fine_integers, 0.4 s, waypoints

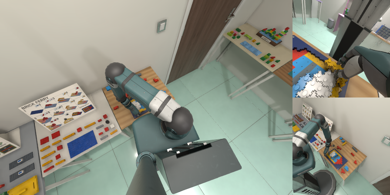R 299 149 52, 8 -25 -96, -95 -31 1, 17, tips 16 30 125, 22 62 127, 4 61 127. Base. Camera -2 157 994, 40 -11 -91, -27 -96 0
29942,14874,5166,24015,-17341,3171,1676,1600,2959,12497,2194,6200,12681,398,6070,12674,0,0,0

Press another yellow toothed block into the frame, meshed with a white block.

30079,14877,4706,23876,-17455,3181,192,1603,4114,12207,2146,5644,12539,476,5470,12423,2,0,3
